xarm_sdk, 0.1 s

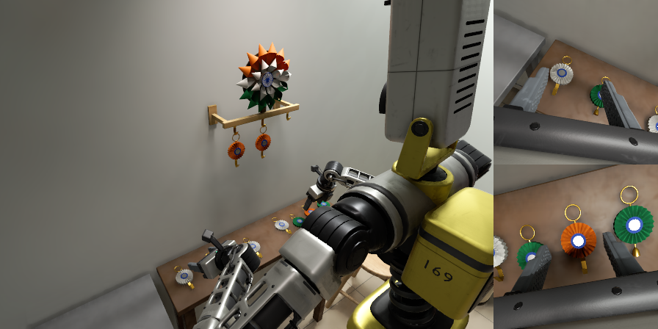R 480 -217 58, 34 1 -94, 2 -100 -1, 69. L 410 320 139, 79 22 -57, 26 -96 0, 68. Camera -160 530 801, 72 -47 -50, -55 -83 -1
right.set_servo_cartesian([479.6, -217.1, 58.5, -179.7, -20.1, 1.0])
right.set_gripper_position(529)
left.set_servo_cartesian([410.4, 319.5, 138.6, -179.9, -55.0, 15.1])
left.set_gripper_position(528)

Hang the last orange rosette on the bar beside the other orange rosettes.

right.set_servo_cartesian([479.6, -217.7, 49.9, -179.9, -19.2, 0.4])
left.set_servo_cartesian([410.3, 319.4, 138.7, -180.1, -55.1, 15.3])
